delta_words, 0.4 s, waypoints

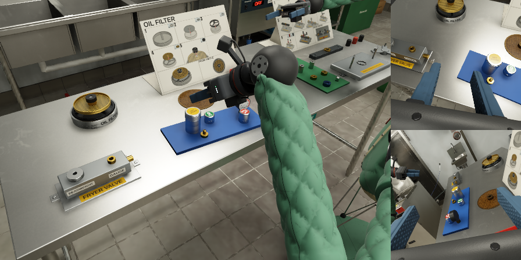R 339 377 1190, -79 7 -61, -56 31 77, 110. L 21 380 602, -61 60 51, 72 15 67, 43. Base. Camera 657, 0 63 78, 100 -1 0

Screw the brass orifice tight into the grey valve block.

R right 0 tipaway 0 L right 7 down 57 away 74 tipnear 23 ccw 9 tipright 14 close 3 B500500500
